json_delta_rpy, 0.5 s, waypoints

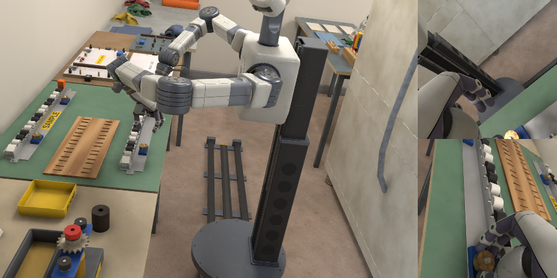R 459 -165 24, 0 0 -100, 49 87 0, 20, tips 8 27 124, 26 61 125, 5 64 125, -10 43 56, -22 42 50. L 448 187 108, 0 0 -100, 100 -9 0, 40, tips 15 -19 124, 24 -75 126, 6 -74 125, -10 -40 66, -22 -39 59. Base. Camera 301 1512 813, -5 -88 -48, -99 -1 12

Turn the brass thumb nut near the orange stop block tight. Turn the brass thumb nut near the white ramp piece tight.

{"right": {"position": {"x": -4.1, "y": -5.9, "z": 57.3}, "rotation": {"roll": -0.2, "pitch": 0.1, "yaw": -0.4}, "grip": 0.44, "thumb": {"thumb_x": 5.5, "thumb_y": -8.8, "thumb_z": 0.1}, "index": {"index_x": -1.8, "index_y": 13.4, "index_z": 0.1}, "middle": {"middle_x": 1.4, "middle_y": 9.6, "middle_z": 0.0}, "ring": {"ring_x": 0.1, "ring_y": -3.1, "ring_z": 7.3}, "little": {"little_x": -0.2, "little_y": -1.5, "little_z": 5.1}}, "left": {"position": {"x": -19.4, "y": 26.8, "z": 57.0}, "thumb": {"thumb_x": 0.0, "thumb_y": 0.4, "thumb_z": 0.0}, "index": {"index_x": 0.7, "index_y": -0.2, "index_z": -0.1}, "middle": {"middle_x": -0.1, "middle_y": -0.5, "middle_z": 0.3}, "ring": {"ring_x": 0.0, "ring_y": -0.1, "ring_z": 0.1}, "little": {"little_x": 0.2, "little_y": 0.1, "little_z": 0.0}}}
